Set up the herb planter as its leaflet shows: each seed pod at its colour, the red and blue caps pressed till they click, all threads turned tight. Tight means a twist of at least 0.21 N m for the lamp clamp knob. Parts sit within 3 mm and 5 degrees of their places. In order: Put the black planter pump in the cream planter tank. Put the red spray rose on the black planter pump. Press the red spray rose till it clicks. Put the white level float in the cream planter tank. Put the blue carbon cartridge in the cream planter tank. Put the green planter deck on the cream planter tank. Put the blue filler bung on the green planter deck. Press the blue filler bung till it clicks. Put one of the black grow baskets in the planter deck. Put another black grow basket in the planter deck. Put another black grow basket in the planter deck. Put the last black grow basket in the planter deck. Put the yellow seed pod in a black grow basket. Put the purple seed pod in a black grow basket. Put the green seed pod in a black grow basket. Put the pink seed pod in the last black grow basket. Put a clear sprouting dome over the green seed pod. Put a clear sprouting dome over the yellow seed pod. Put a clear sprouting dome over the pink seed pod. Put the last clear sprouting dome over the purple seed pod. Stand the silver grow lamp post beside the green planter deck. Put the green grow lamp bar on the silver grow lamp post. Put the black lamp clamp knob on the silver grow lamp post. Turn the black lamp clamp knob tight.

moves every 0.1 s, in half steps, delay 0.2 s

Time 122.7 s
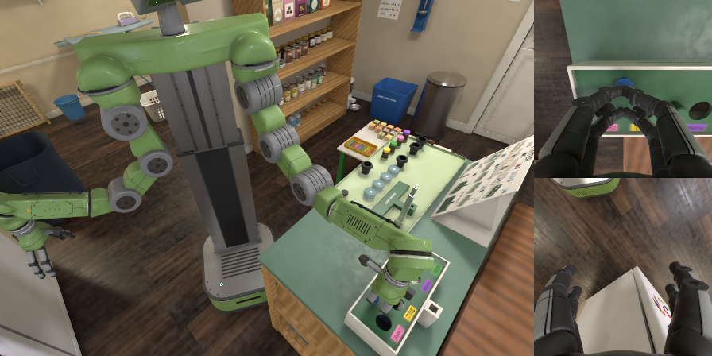C544 R301687366500600500512500401126t518426647i518574647m482574647r482426647e364652400 L562687317499600500575500567000t519504646i518495646m482497646r482506645e521635381

L512440561t500525501i500474501m500473501r500524502
L519458588
L524482603i500489501m500489501
L528498609
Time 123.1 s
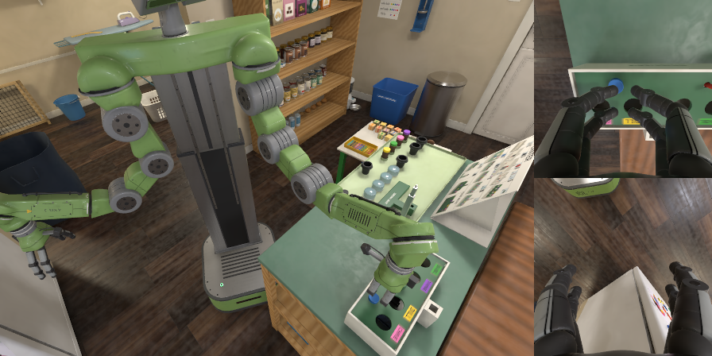C544 R301687366500600500512500401126t518426647i518574647m482574647r482426647e364652400 L565677329500600499575501567040t519529646i518473646m482473646r482527646e521636389

L528502609
L528504609
L528504609
L528504609
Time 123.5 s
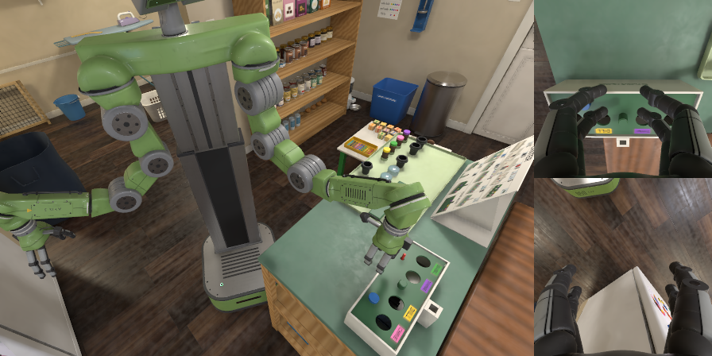C544 R301687366500600500512500401126t518426647i518574647m482574647r482426647e364652400 L570677349500600499575501566046t519531646i518469647m482469647r482530647e519640403

L528504609
L526504609
L526504611
L528504609
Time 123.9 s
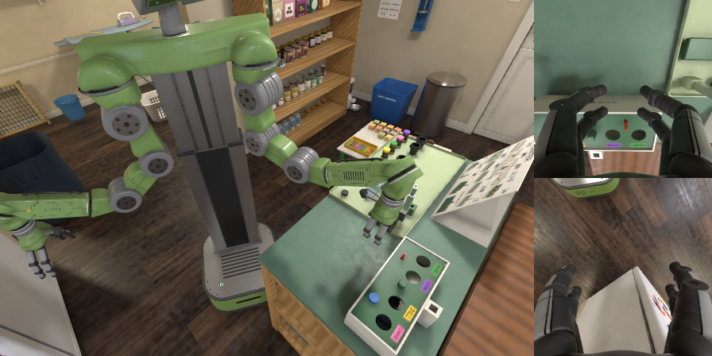C544 R301687366500600500512500401126t518426647i518574647m482574647r482426647e364652400 L576678375500600499575501566046t519531646i518469647m482469647r482530647e516641415

L528504609
L526502609
L526502609
L528504609
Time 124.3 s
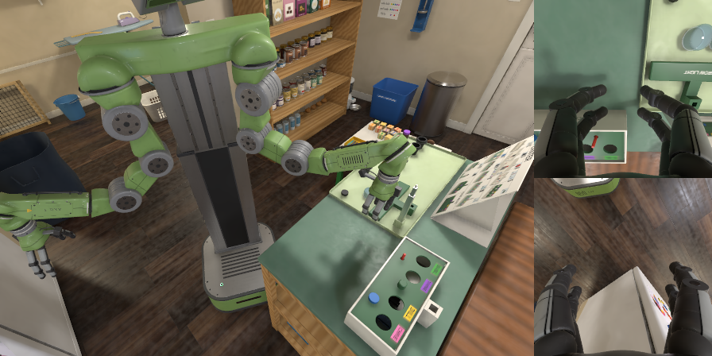C544 R301687366500600500512500401126t518426647i518574647m482574647r482426647e364652400 L582678398500600499575501566046t519531646i518469647m482469647r482530647e514641424

L528504609
L526504609
L525504607
L527502607
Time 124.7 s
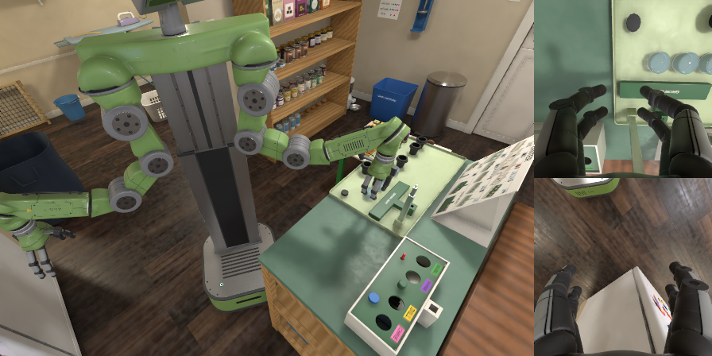C544 R301687366500600500512500401126t518426647i518574647m482574647r482426647e364652400 L587679418499600499575501566046t519531646i518469647m482469647r482530647e515640431

L528502609
L525502607
L525504607
L525506607
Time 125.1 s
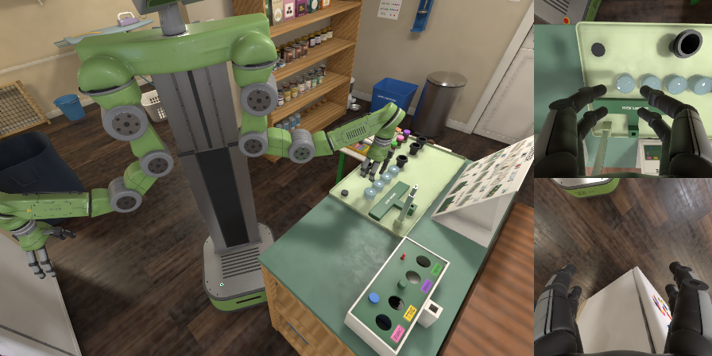C544 R301687366500600500512500401126t518426647i518574647m482574647r482426647e364652400 L593680442499600499575501566046t519531646i518469647m482469647r482530647e520639438

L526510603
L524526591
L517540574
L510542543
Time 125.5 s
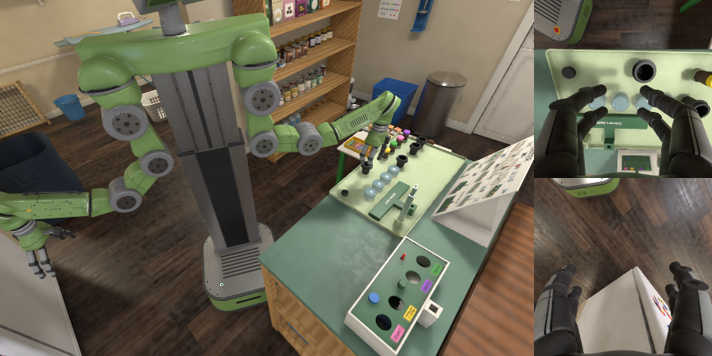C544 R301687366500600500512500401126t518426647i518574647m482574647r482426647e364652400 L598682464499600499575501566046t519531646i518469647m482469647r482530647e527638447

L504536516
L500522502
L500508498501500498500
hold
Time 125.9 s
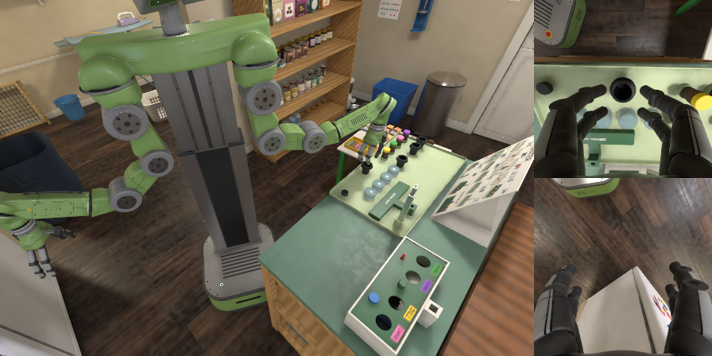C544 R301687366500600500512500401126t518426647i518574647m482574647r482426647e364652400 L600691472499600499575501566046t519531646i518469647m482469647r482530647e529641449

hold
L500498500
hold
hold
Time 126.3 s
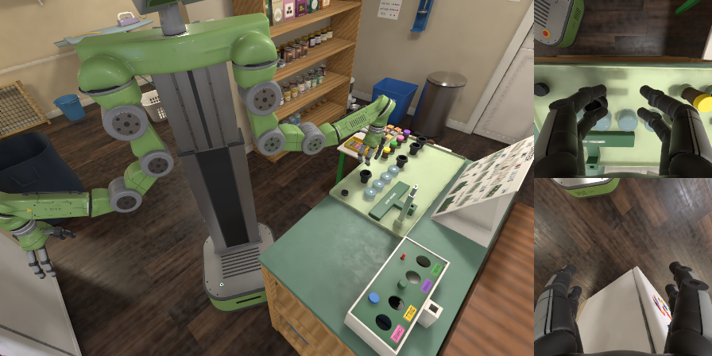C544 R301687366500600500512500401126t518426647i518574647m482574647r482426647e364652400 L600691472500600500575500566046t519531646i518469647m482469647r482530647e528641449

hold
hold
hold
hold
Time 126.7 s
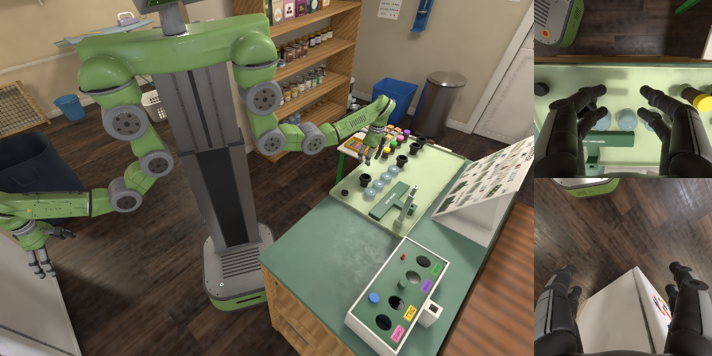C544 R301687366500600500512500401126t518426647i518574647m482574647r482426647e364652400 L600691472500600500575500567046t519531646i518469647m482469647r482530647e528641449

hold
L496478491
L491456478
L480456449
L469470423
L466500416
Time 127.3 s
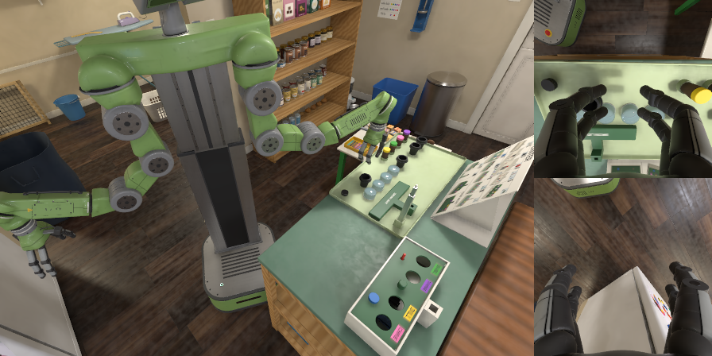C544 R301687366500600500512500401126t518426647i518574647m482574647r482426647e364652400 L598684467501600500575499567046t519531646i518469647m482469647r482530647e526639446

L470528427
L483542455
L494540483
L500526498
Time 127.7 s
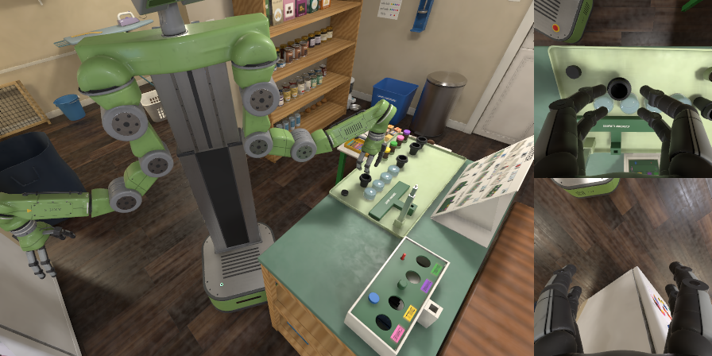C544 R301687366500600500512500401126t518426647i518574647m482574647r482426647e364652400 L592688452500600501575499567046t519531646i518469647m482469647r482530647e519644440

hold
hold
hold
hold
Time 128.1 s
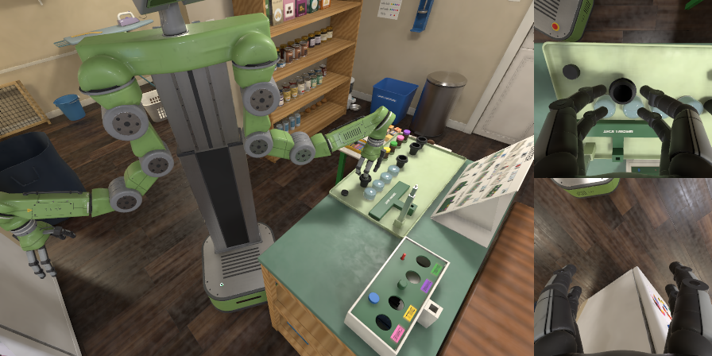C544 R301687366500600500512500401126t518426647i518574647m482574647r482426647e364652400 L592691451500600500575500567046t519531646i518469647m482469647r482530647e518645440

L500508498
L500516498
L500524500
L500526502
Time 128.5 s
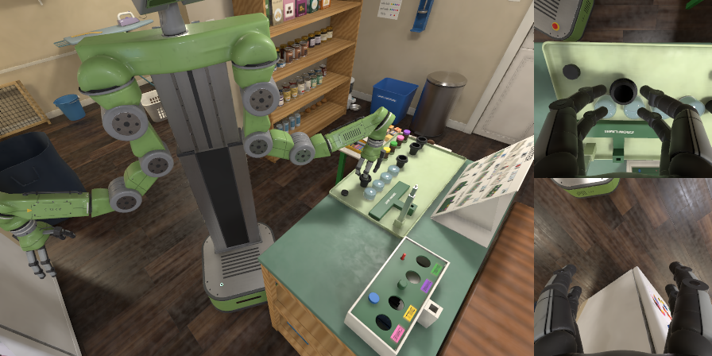C544 R301687366500600500512500401126t518426647i518574647m482574647r482426647e364652400 L592693451500600500575500567046t519531646i518469647m482469647r482530647e518646440

L500524502
L500520500
L498512500
L498504500
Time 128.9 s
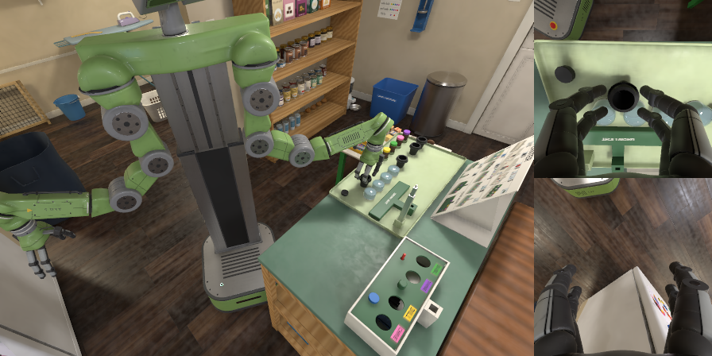C544 R301687366500600500512500401126t518426647i518574647m482574647r482426647e364652400 L592698451500600500575500566046t519531646i518469647m482469647r482530647e518649440

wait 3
Lt500495500i500506500m500506500r500494500
Lt500489500i500511500m500512500r500489500
Lt500489500i500512500m500512500r500489500
Lt500498500i500505499m500505499r500495499
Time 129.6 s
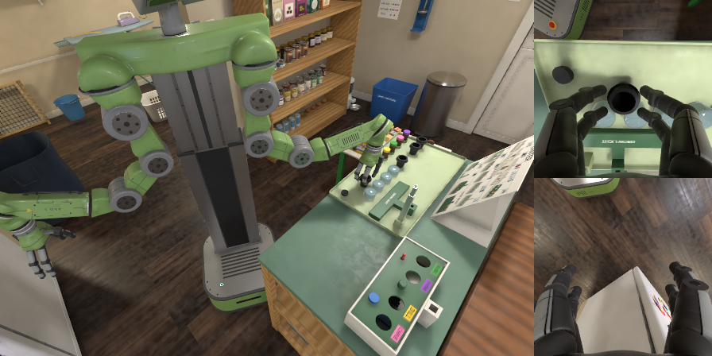C544 R301687366500600500512500401126t518426647i518574647m482574647r482426647e364652400 L592698451500600500575500567040t519528646i518472647m482472647r482528647e518649440

Lt500495498i500509497m500509497r500491497
hold
Li500507498m500507498
Li500508498m500508498
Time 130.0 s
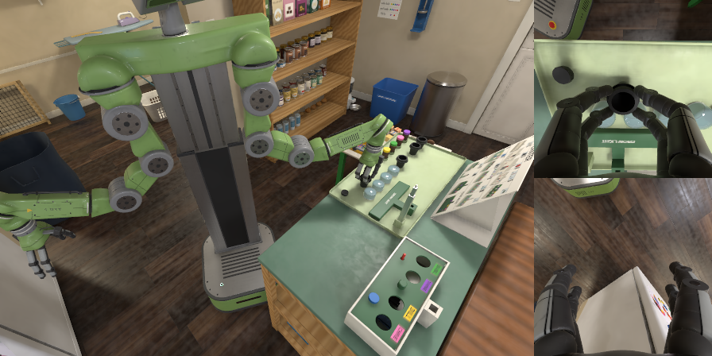C544 R301687366500600500512500401126t518426647i518574647m482574647r482426647e364652400 L592699451500600500575500567028t519522646i518478646m482479647r482522647e518649440

hold
hold
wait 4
L500476498500502500500
L498452492500506500500
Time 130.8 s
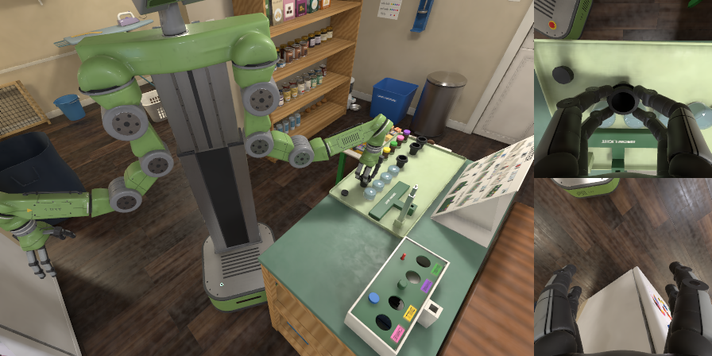C544 R301687366500600500512500401126t518426647i518574647m482574647r482426647e364652400 L592698451500600500575500566027t519522646i518478646m482479647r482522647e518649440

L493438469500514500500
L487434444500520500500
L483444418500522500500
L479458402500524502500
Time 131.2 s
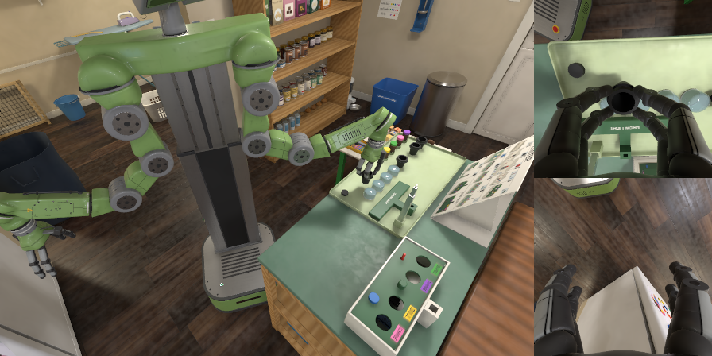C544 R301687366500600500512500401126t518426647i518574647m482574647r482426647e364652400 L591686444501600500581499559027t519522646i518478646m482479647r482522647e517644438

L477474394499524502500e483478471
L477482392499524502500
L477488392498526500500
L477490394498526500500
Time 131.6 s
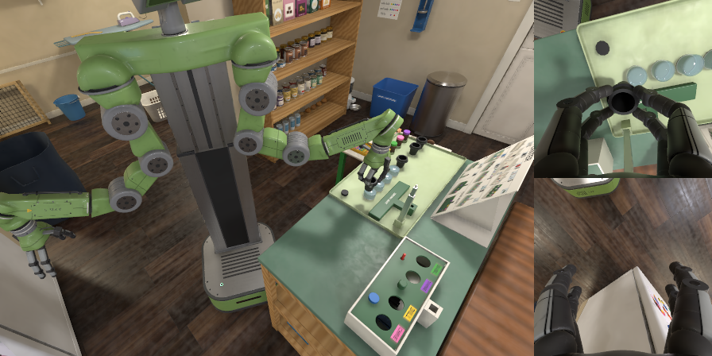C544 R301687366500600500512500401126t518426647i518574647m482574647r482426647e364652400 L586679422500600501590499544027t519522646i518478647m482479647r482522647e513640431

L477486394498524500500
L477486392498524500500
L477488392498524500500
L477488394498524500500
